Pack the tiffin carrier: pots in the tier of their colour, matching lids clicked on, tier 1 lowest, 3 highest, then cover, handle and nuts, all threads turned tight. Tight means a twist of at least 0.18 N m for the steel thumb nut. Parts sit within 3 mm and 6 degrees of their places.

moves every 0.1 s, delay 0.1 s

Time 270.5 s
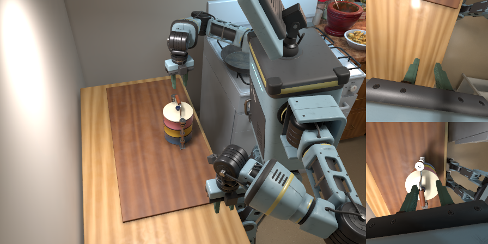C543 R495708520500600500596500529041e517668593 L532710378500600500597500523034e598670341

R497502474500506500500e487497478
R499500487
hold
R500499500
hold
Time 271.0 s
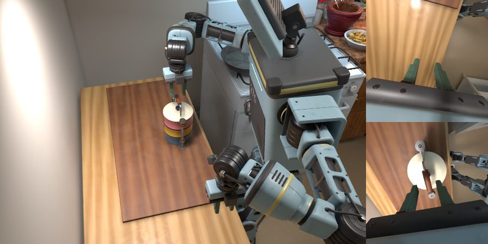C543 R495708513500600500597500524041e513667587 L532710378500600500597500523034e598670341

R500501500
R500509500
R501517500500501500500
R501520500
R500519500
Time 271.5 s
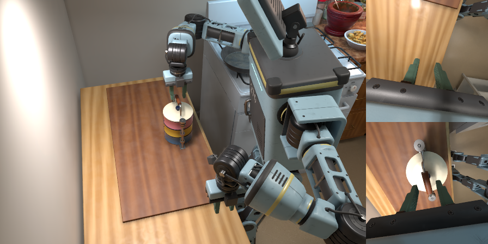C543 R495714513500600500597500523041e514670587 L532710378500600500597500523034e598670341

R500516500
R501511500
R500506500
hold
R500500500
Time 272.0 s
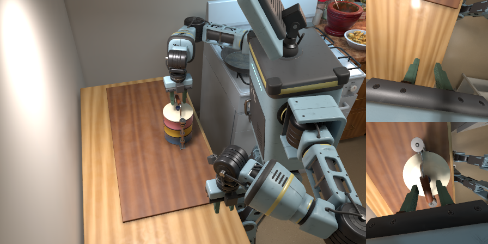C543 R495720513500600500597500523041e514673587 L532710378500600500597500523034e598670341

R500500500499500500467
hold
R500500500
hold
hold
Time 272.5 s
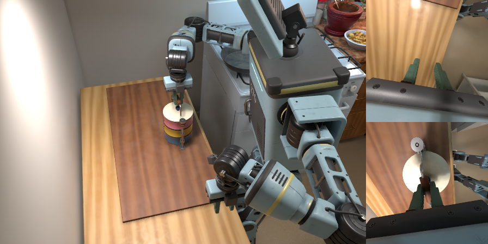C543 R495720513500600499597500523015e514673588 L532710378500600500597500523034e598670341

hold
R500495500
R500491499
R500485497
R501481492500498500500
R502485486500489500500
R503486481500479500500
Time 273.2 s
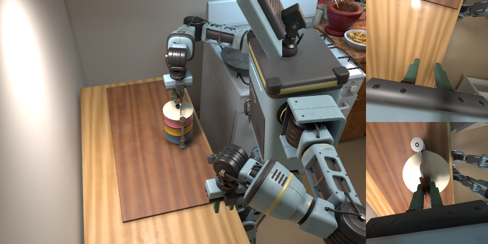C543 R496715509501600501594499535015e512671584 L532710378500600500597500523034e598670341

R502489482499474500500
R501492485499473501500e496496488
R502497488500472501500e496498489
R502496488500472500500e496498489
R502496487500472500500e496499489
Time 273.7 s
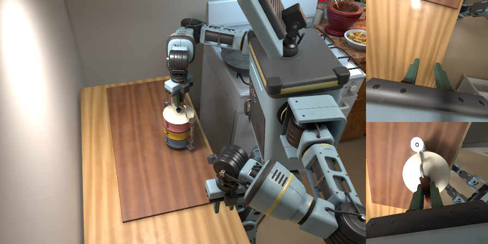C543 R497714501501600500563500578015e509670577 L532710378500600500597500523034e598670341

R502495487500472500500e496498489
R503496488500472500500e496499489
R503496488500472500500e496499489
R502495488499472500500e497498489
R501495487500472500500e497498488
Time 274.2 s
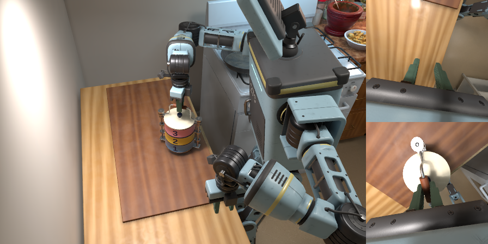C543 R498714495501600500519500598015e508671571 L532710378500600500597500523034e598670341

R502496485500472501500e497499486
R503496484500474501500e497499485
R503496484500482500500e497498485
R503496485500490499500e497497486
R502496491500496500500e498497492
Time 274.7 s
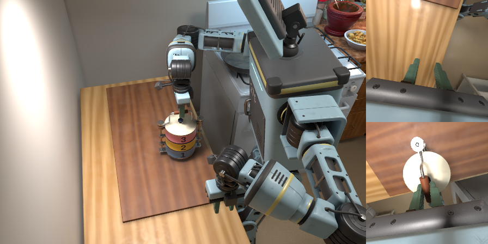C543 R499715487501600500479500598015e506671563 L532710378500600500597500523034e598670341

Re499497498
hold
hold
hold
hold
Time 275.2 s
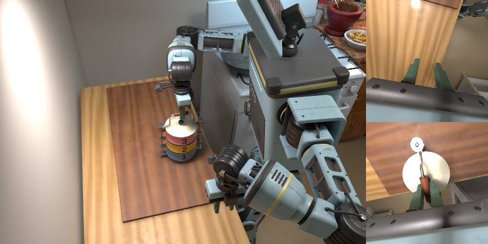C543 R499715486500600500478500598015e506671562 L532710378500600500597500523034e598670341

hold
R501494499
hold
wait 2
R501501500
R501506500
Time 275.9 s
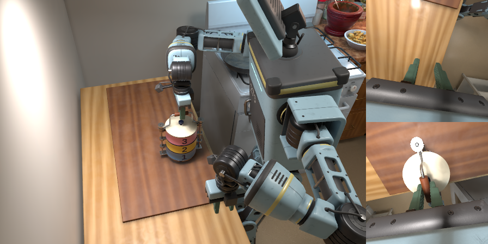C543 R499715486500600500478500598015e506671562 L532710378500600500597500523034e598670341

R501506501
R500502500
R500500500
R501500500
hold
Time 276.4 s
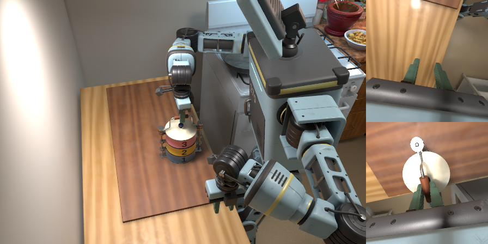C543 R499719486500600500478500598015e506673562 L532710378500600500597500523034e598670341

hold
R502503500500499500535
hold
hold
hold
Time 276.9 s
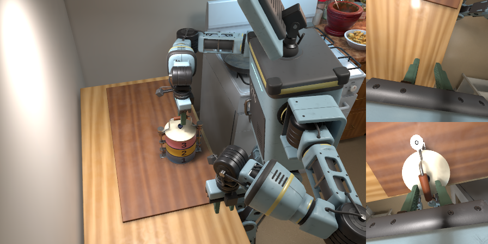C543 R499720486500600500478500597050e506674562 L532710378500600500597500523034e598670341

hold
hold
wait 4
R499499501
hold
hold
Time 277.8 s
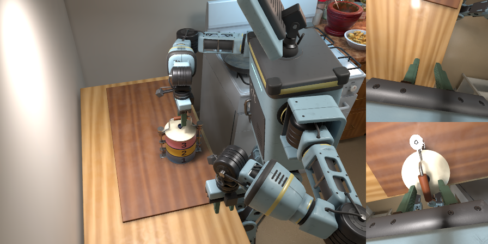C543 R499720486500600500478500597050e506674562 L532710378500600500597500523034e598670341

hold
R500488500
R500475500e500483499
R499461503
R499456509
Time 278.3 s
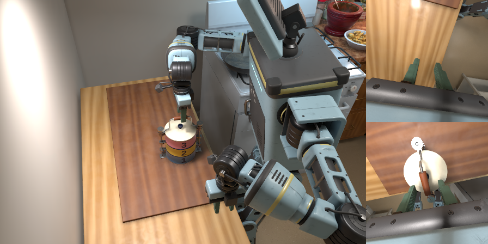C543 R499707487500600500477500597050e506668562 L532710378500600500597500523034e598670341

R497467527e508472525
R496483545e513480543
R496493555e516495549
R497499555e518504548
R497500553e521505546
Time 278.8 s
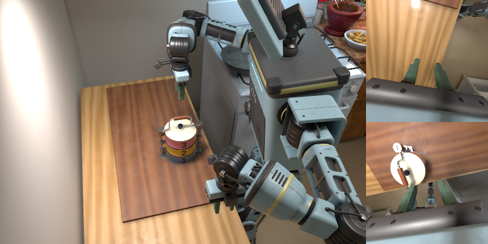C543 R497700510500600499477501597050e513661583 L532710378500600500597500523034e598670341

R497500551e523505542
R497500541
R498500528
R498500514
R499499504
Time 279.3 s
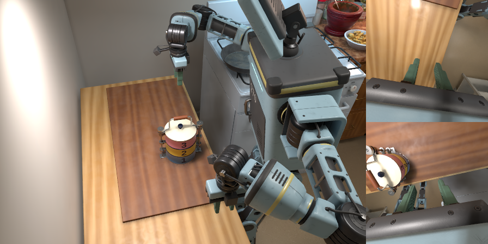C543 R495700529500600500477500597050e521663599 L532710378500600500597500523034e598670341

hold
hold
R500500500
hold
hold
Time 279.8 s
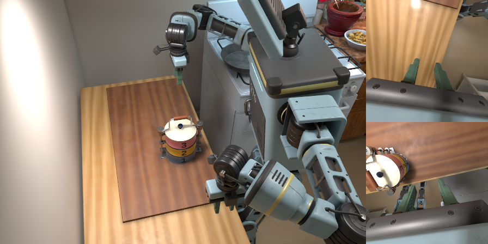C543 R495700529500600500477500597050e521663599 L532710378500600500597500523034e598670341

hold
hold
hold
hold
hold
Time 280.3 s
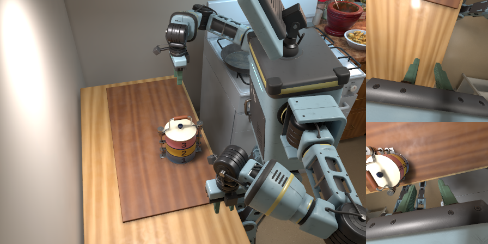C543 R495700529500600500477500597050e521663599 L532710378500600500597500523034e598670341

done
